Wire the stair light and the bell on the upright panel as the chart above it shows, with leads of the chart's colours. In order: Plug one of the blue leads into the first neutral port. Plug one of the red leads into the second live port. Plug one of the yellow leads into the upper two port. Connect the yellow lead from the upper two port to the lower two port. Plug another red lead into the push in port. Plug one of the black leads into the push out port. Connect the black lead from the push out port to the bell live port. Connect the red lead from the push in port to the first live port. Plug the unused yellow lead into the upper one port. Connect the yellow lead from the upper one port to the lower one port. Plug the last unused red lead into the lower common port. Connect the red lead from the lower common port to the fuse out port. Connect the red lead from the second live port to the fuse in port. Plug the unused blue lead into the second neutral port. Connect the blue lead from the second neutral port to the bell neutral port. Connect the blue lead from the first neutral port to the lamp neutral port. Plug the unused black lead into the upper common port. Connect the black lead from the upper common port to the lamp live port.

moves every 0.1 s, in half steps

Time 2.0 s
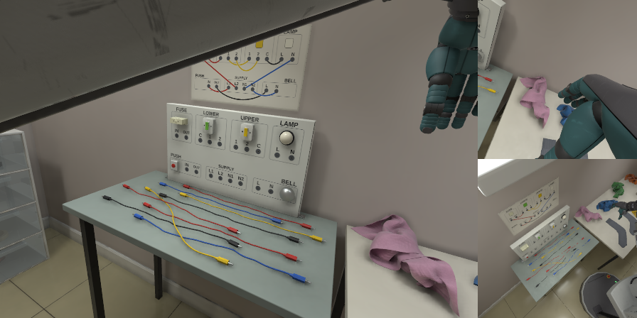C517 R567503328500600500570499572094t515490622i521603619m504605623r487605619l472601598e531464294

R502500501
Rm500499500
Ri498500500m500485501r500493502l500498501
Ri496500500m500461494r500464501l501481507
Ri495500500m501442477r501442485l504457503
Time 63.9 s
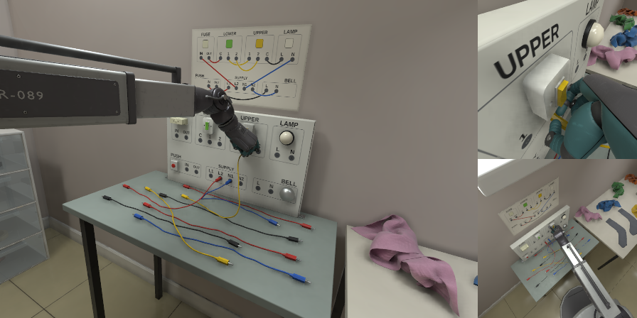C517 R507550441500581558596517477000t518536605i520558602m507532570r492529565l482530558e464507395

R498502492t500498500r500500499
R494504485t500497500i499503501
R492506479i500502501
R491508477t499505499i499499502m499504516r499502514l500502513
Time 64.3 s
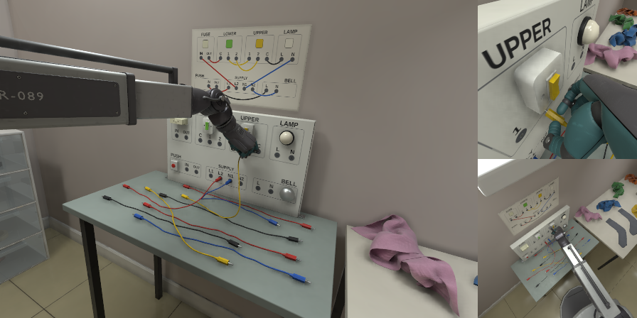C517 R505551438500581558596517477000t518534605i520560603m507532570r492529564l482530558e463508393

R495506481i499497501
R497504488
Rt500503499i500496499m500502505
R502500501i501495499
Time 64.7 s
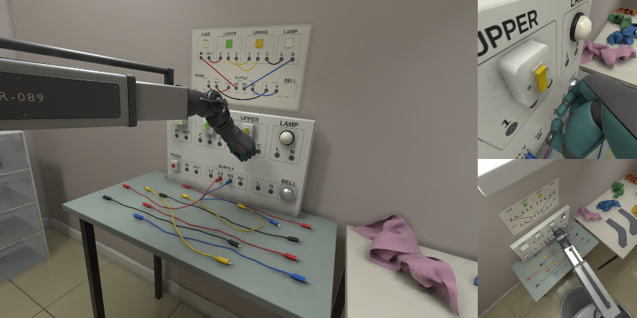C517 R504552435500581558596517477000t517539604i519557604m506536586r491531578l481532570e461509390

hold
Rt500502500
hold
Rt500503500
R502500501
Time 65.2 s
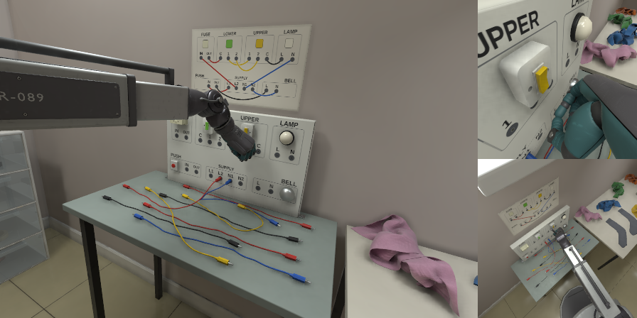C517 R504552436500581558596517477000t517541604i520554603m506536587r491531579l481532570e462509390

R503500503i500499499
R504500505t500499499
R505498509t501500498i501497498m500499498r500500497l501500499
R505496511m500498496r500499496l501499497
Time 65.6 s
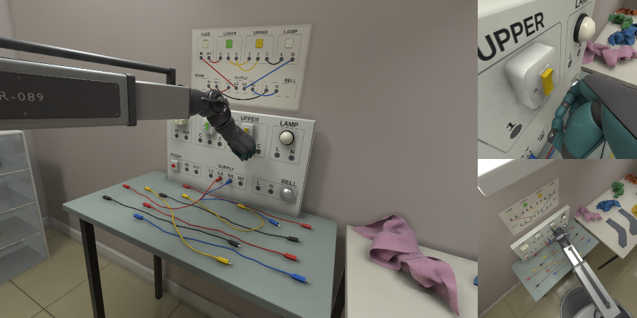C517 R505551437500581558596517477000t517541604i520553603m506536586r491531578l482532570e462509392

R505498509t501505496i501494496m500498496l502499496
R507500509t500502499i500497498m500498496r500499496l502499496
R507500509i500498499m500498496r500499496l502500496
R504500507m500499496r500499496l501500497
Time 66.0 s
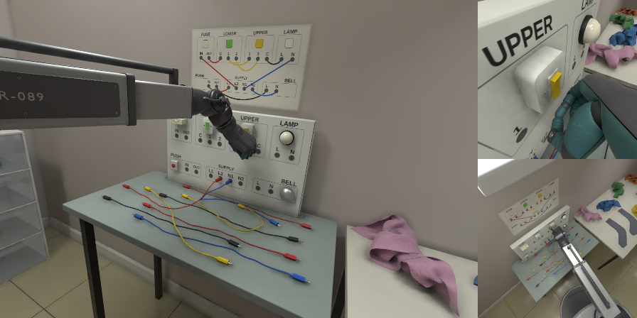C517 R506551439500581558596517477000t517541603i520552602m506533581r491530573l483531564e463508394

R503500503r500499496
Rm500500498r500500497
Rt500501499i500499499
Rl500500501
Rr500500498
R501500496i500500499r500500499
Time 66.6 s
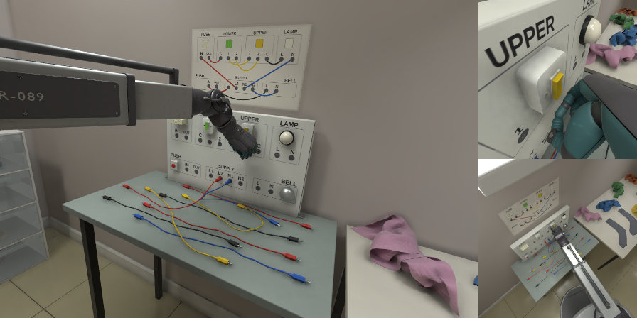C517 R506551439500581558596517477000t517540603i520552602m506533578r491529571l483531563e463508394

R497498488t500498501i499504501m500501503r500501502l500500502
R495498483t500494502i498509502m500501505r500501503l500501504
R493500483t500492502i498510503m500501506r500502505l499501505
R496500487i499508502m500501505r500501503
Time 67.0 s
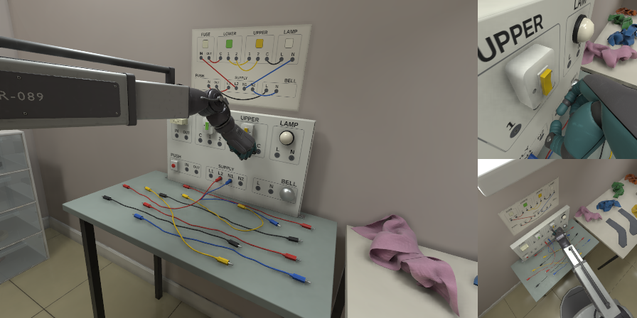C517 R504551436500581558596517477000t517534605i518561604m506534584r492531575l482532567e462508391

Rt500497500m500501503r500501503
Rm500501502r500500502l500501504
Rm500501502
R500500500t500500499m500501501
hold
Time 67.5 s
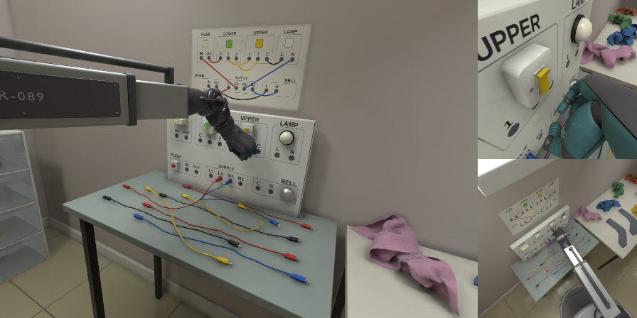C517 R504551436500581558596517477003t517533605i518564605m507536587r492531578l482532570e461508390

hold
R502500487t500497500i499503500
R503506474t500496500i499504500
R507526467499498498500
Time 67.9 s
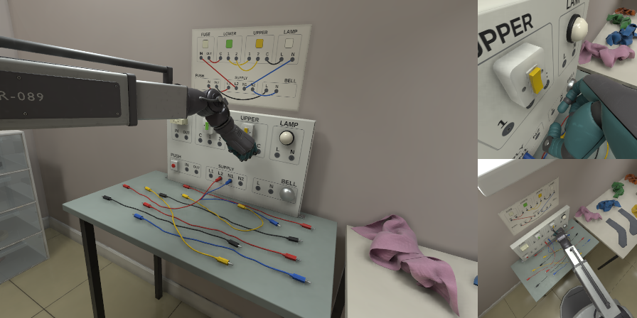C517 R504551433500581558596517477006t517531604i518566605m507536587r492531578l482532571e461508388

R511550466498494499500
R516572462493488498500
R520584461490484495500
R519590465492482494500
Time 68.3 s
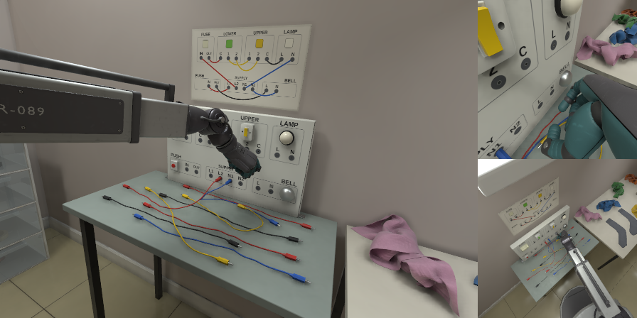C517 R507566425497584555598514484008t517529604i518568605m507536587r492531578l482532571e464520380

R518588470492482494500
R516576477491484496500
R513562486491486496500
R509546495495490497500
